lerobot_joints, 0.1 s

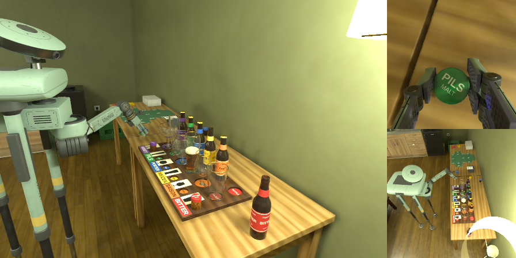R joints -107 70 64 91 110 82 2, 562 564 55, 49 21 -85, 40 -92 0, 39. Torso joints 594. Base. Camera 446 -971 602, 29 90 -33, 95 -30 2
{"j1.pos": -107.1, "j2.pos": 70.5, "j3.pos": 64.5, "j4.pos": 90.7, "j5.pos": 110.1, "j6.pos": 82.0, "j7.pos": 2.0, "grip.pos": 33, "t1.pos": 594.4, "forward.pos": 0.0, "left.pos": 0.0, "turn_left.pos": 0.0}

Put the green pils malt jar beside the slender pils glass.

{"j1.pos": -106.9, "j2.pos": 71.3, "j3.pos": 63.9, "j4.pos": 90.5, "j5.pos": 109.5, "j6.pos": 82.6, "j7.pos": 1.7, "grip.pos": 24, "t1.pos": 594.5, "forward.pos": 0.2, "left.pos": 0.0, "turn_left.pos": 0.0}
